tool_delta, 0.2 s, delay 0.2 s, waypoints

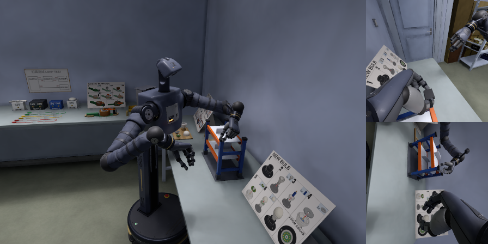R 40 572 865, 48 82 -32, 58 -3 81, 24, tips 15 28 124, 24 67 126, 6 66 126, -10 40 66, -21 39 60. L 244 571 1147, -56 82 -13, -18 4 98, 12, tips 15 -28 124, 15 -65 125, 7 -45 62, -10 -42 56, -22 -41 51. Base. Camera 855, 1 38 92, 100 -3 0

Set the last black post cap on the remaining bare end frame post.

R500500500500500500499t500500500i500500500m500499500l500500500 L500500500500500500503t500503500i500497500r499500501l500500500 B500500500
